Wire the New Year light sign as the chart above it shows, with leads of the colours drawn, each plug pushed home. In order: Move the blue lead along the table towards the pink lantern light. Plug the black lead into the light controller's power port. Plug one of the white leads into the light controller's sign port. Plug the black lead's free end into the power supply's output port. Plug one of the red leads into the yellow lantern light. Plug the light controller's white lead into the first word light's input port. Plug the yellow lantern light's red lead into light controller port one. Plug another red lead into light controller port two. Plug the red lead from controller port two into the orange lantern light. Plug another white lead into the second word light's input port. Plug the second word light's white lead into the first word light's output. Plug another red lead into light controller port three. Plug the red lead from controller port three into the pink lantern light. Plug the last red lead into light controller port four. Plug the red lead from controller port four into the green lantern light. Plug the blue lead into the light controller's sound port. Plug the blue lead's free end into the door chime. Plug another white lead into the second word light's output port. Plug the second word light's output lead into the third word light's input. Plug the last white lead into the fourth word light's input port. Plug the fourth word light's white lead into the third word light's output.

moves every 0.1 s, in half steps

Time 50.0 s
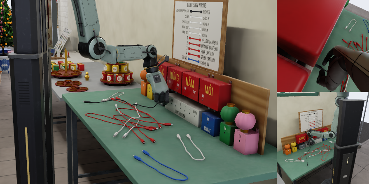C513 R530621719506589545534541415010t523535629i524576631m509553581r487550572e450547661

R470462488t499500500i499502500m499499508r500499507
R474466490m499500506r500499506
R483476492r500498505
R492486497
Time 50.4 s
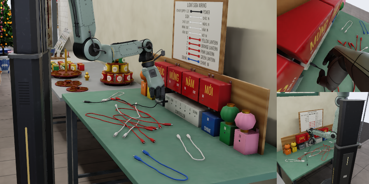C513 R525614717507589545534541415009t522536629i524577631m508552588r487548579e445548657

R498496500m500500501
hold
hold
hold
R487504508496490499500
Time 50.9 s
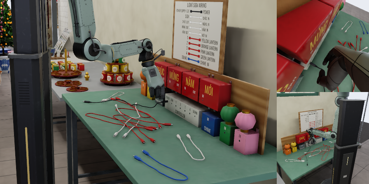C513 R525614717506589545534541415009t522536629i524577631m508552589r487548579e445548657

R474508518493480497500
R469510523491470493500
R465510525489462492500
R465510523486458490500
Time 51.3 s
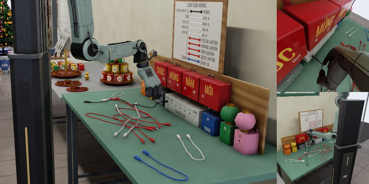C513 R519616722501592539554533422009t522536629i524577631m508552589r487548579e442548656

R469510521488456490500
R471508520490456489500
R469506523490456487500
R469506523492456487500
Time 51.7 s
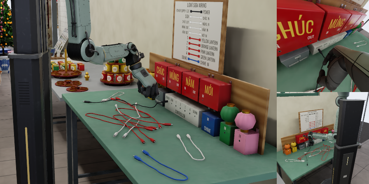C513 R512618726497595530579520443009t522536629i524577631m508552589r487548579e439548652

R471506522494456487500
R471510520496458484500
R469512523496458484500
R467516523498458486500
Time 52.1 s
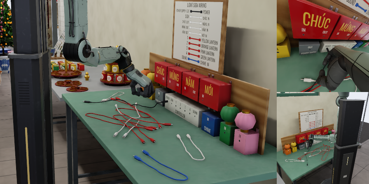C513 R505620731499597524595508471009t522536629i524577631m508552589r487548579e435548647

R467518523500462488500
R469518521501472490500
R474514518501482494500
R485508510502490498500
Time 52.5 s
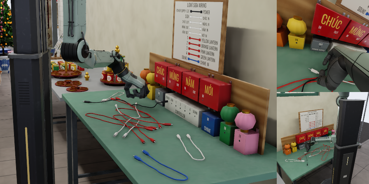C513 R498623736501597524600500493009t522536629i524577631m508552589r487548579e434548643

R496504503
R500502500500500500500
hold
hold
hold
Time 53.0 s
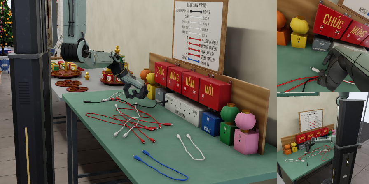C513 R498624736501597524600500495009t522536629i524577631m508552589r487548579e434548643

hold
R499512510
R501526520500498500500
R503532520
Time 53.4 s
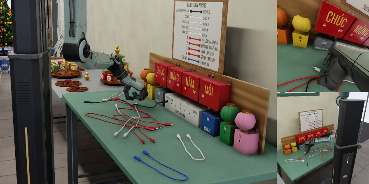C513 R498628739501597524600500496009t522536629i524577631m508552589r487548579e435548646

R502532514
R499526506
R498518502
R500510500500498500500
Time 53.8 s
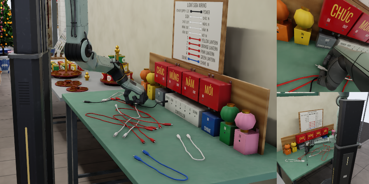C513 R498633740501597524600500496009t522536629i524577631m508552589r487548579e437548649

hold
hold
hold
R500502500t500503500i500496500
Rt500504500i501495500
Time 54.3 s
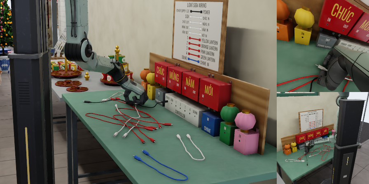C513 R498633741501597524600500496008t522537629i524576631m508552589r487548579e437548649

Ri501494500
Rt500502500i501494500
Ri500494500
Rt500502500i500494500
